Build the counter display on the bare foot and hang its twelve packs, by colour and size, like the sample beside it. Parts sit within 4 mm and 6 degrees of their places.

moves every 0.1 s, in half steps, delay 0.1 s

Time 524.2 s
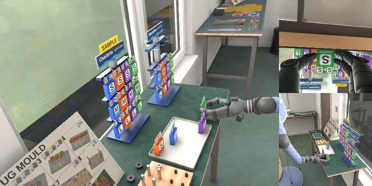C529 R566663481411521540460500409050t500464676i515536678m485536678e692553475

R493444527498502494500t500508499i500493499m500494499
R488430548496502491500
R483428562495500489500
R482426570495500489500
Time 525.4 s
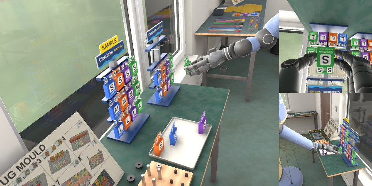C529 R555621522420545540455501410049t500464677i515536678m485536678e707511489

R482424570493502487500e500450510
R482426570494502485500
R480428568494502485500
R483438559495502489500
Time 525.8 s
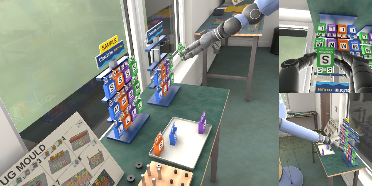C529 R551606538425554539455501411049t500464677i515536678m485536678e707500490

R487450544496502491500
R495470524
hold
hold
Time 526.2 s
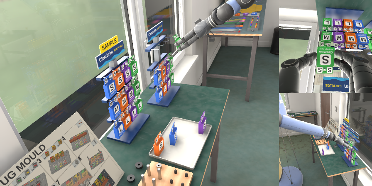C529 R549598546429559538454501411049t500464677i515536678m485536678e706496492

hold
hold
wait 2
R485498503504496512500
R472500513508492524500
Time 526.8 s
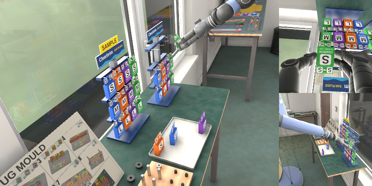C529 R548598546428558538454501411049t500464677i515536678m485536678e706496492

R473506514509494526500
R478506511512496523500
R480508507512498521500
R482508506511500519500
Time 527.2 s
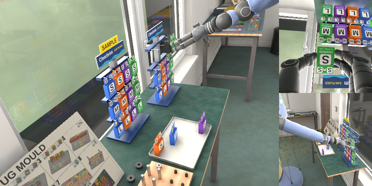C529 R542600550418542538458499409049t500464677i515536678m485536678e703502492

R482504506509502516500
R483500507508502514500
R482500506508500514500
R483500507507500513500e470524502
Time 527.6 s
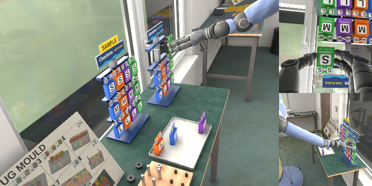C529 R538601552414530540458500409049t500464677i515536678m485536678e698508492

R490498503503500508500
hold
hold
hold
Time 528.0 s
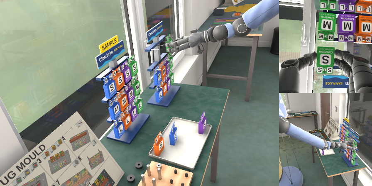C529 R536601553412526540458499409049t500464677i515536678m485536678e695511492

hold
hold
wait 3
R500494497
hold
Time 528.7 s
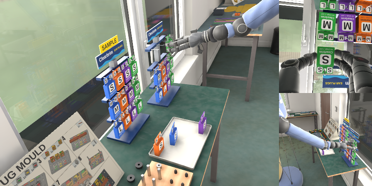C529 R536601553412526540458499409049t500464677i515536678m485536678e695511492

hold
hold
R500500497501500502500
R500502497502500503500
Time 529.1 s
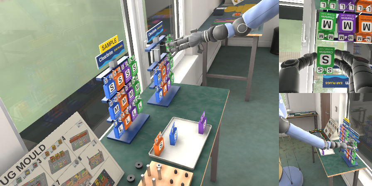C529 R536601553412525540458499409049t500464677i515536678m485536678e695511492

hold
Rt500506499i500495499m500496499
Rt500502500i500498500m500498500
Rt500499500i500501500m500501500
Rt500498500i500502500m500502500
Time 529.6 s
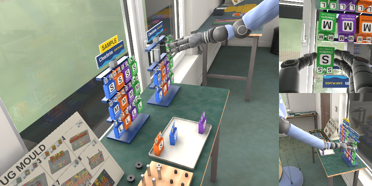C529 R536601553412524541458500409051t500463677i515536678m485536678e694512492

Rt500497500i500504500m500504500
Rt500496500i500504500m500504500
Rt500496500
hold
R505496494t500504500i500495500m500496500
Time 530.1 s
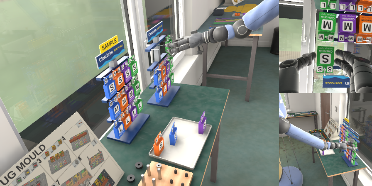C529 R536601553412524541458500409059t500459677i515540678m485540678e694512492

R530496481t500504500i500498500m500498500
R556498462500498497500t500506498i500496499m500496499
R556504437503488488500t500506500i500494500m500494500
R537512419507476475500t500512500i500488500m500489500
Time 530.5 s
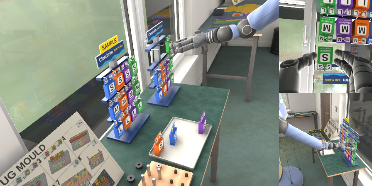C529 R543602549412525540458500409053t500462677i515537678m485538678e700510491

R516518407509466464500t500511501i500489501m500489501
R506524402510460459500t500512500i500488500m500489500e512458503
R502524400508458457500t500505500i500494500m500490500e500460507
R501524398509460454500t500505500i500494500m500495500
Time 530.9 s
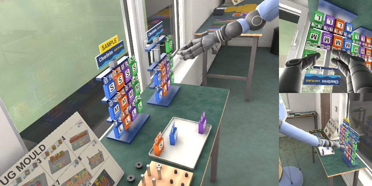C529 R548607530413544523481513403028t500475677i515525679m485526678e708502490

R502524397509460454500t500501500i500499500m500499500
R505524398509458454500t500505499i500496499m500499499
R502526397509458454500t500501500i500499500m500499500
R499526397509458454500i500499500m500498500
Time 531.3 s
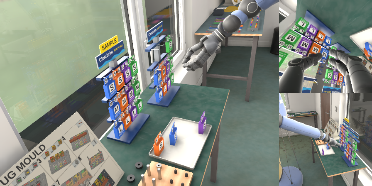C529 R550613508427569504515521404019t500479677i515520678m485521678e705496492

R499526397509458454500e408482527
R499526397509460454500e391484527
R498524395509460454500e370486525
R501526396510458453500
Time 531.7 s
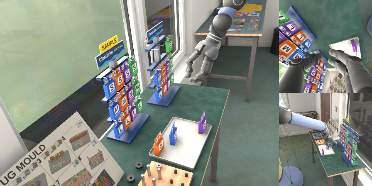C529 R551620486453588491549518415017t500480677i515520678m485519678e687494497

R501526396510458453500
R501528396509460454500e341522502
R499530400510462456500e345542491
R499532407510466459500e346546481
